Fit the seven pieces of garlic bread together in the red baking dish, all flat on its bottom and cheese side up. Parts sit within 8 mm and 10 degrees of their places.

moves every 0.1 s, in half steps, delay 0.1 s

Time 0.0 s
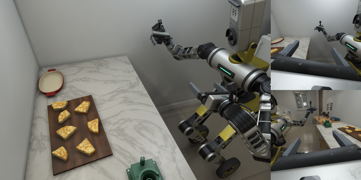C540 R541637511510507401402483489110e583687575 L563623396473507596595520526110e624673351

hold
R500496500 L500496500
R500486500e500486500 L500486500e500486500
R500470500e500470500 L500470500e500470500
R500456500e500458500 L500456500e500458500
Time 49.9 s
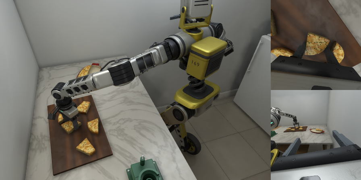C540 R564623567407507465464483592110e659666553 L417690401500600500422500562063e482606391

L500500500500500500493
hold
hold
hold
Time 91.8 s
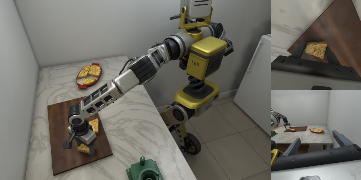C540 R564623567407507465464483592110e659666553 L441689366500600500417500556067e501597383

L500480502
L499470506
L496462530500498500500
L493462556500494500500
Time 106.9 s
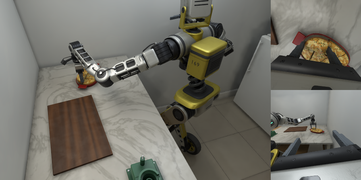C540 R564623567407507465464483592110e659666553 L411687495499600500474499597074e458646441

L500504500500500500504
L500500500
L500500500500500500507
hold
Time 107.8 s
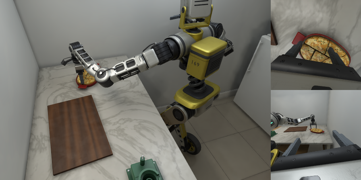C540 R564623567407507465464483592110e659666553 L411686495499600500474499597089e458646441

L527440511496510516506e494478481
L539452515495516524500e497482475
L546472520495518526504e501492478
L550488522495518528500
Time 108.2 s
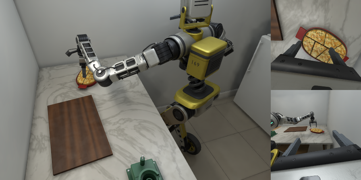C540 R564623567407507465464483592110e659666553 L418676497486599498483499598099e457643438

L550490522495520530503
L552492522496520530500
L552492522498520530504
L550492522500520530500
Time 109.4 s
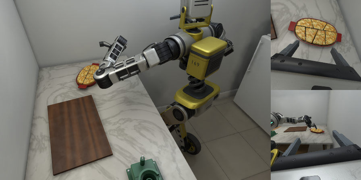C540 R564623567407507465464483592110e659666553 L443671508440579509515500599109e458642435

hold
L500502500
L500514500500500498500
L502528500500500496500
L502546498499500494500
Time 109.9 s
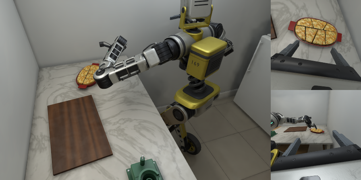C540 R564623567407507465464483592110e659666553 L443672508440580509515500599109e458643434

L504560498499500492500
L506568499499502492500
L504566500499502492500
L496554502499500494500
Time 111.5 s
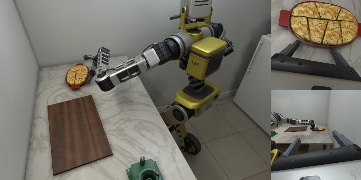C540 R564623567407507465464483592110e659666553 L418693506447585500500500600109e459646434

L433498488500482502500
L435498488500484502500
L435498488500484502500
L435498488500482502500
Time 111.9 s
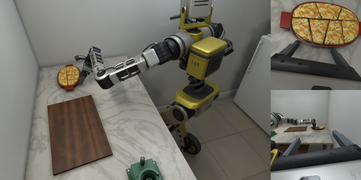C540 R564623567407507465464483592110e659666553 L405693504448585494489500599109e458647439

L435498488500484502500
L435498488500484502500
L437498489500484502500
L447498492500486502500
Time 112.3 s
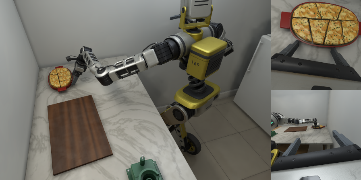C540 R564623567407507465464482592110e659666553 L392693502449585489478500598109e457646446

L462498494500490502500
L480498496
L492500497
hold
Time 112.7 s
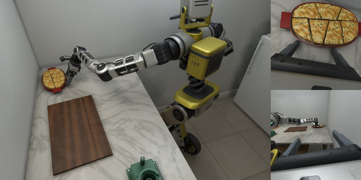C540 R564623567407507465464483592110e659666553 L384693501449585485472500596109e457645452

hold
L506492501
L514480504
L527460507500498502500
L535440510500498504500
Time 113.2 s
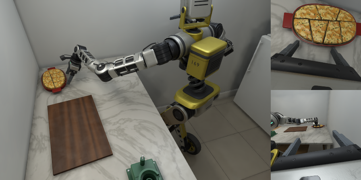C540 R564623567407507465464483592110e659666553 L386690501449585485471500596109e457645451

L531418510497500508500
L523406507497500512500
L519406506496500514500e489462491
L516416504495500511500e487450494
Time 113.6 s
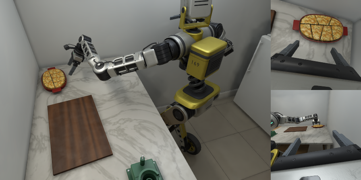C540 R564623567407507465464483592110e659666553 L392672503443580483471499596109e455641449

L512438503495500507500e490458497
L508460503497498506500e496478500
L504482502e498490502
hold
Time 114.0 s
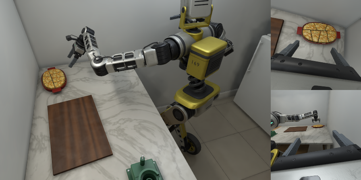C540 R564623567407507465464482592110e659666553 L394660503438576481470500595109e453633448

hold
hold
hold
hold
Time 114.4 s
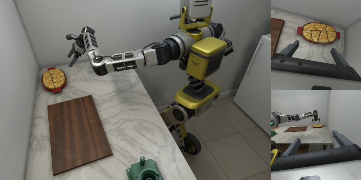C540 R564623567407507465464483592110e659666553 L394660503438576481470500595109e453632448

hold
hold
hold
hold
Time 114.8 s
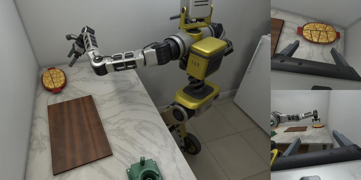C540 R564623567407507465464482592110e659666553 L394660504438576481470500595109e453632448

done
